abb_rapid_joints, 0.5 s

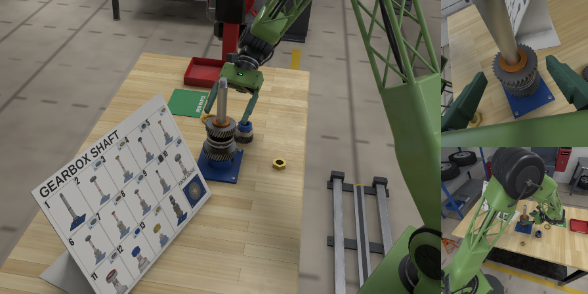R joints 14 32 114 48 78 30, 688 22 1033, -22 81 -54, 96 27 1, 97. Torso joints 576. Base. Camera -21 924 1772, 50 -63 -60, -76 -65 4
MoveAbsJ [14.2,32.0,113.5,48.2,77.8,29.8], vmax, fine, tool0;
g_MoveTo 97.5;
Set_torso [575.8];
Set_base [0.0,0.0,0.0];

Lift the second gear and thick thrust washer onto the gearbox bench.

MoveAbsJ [11.9,32.6,116.2,50.5,74.7,28.2], vmax, fine, tool0;
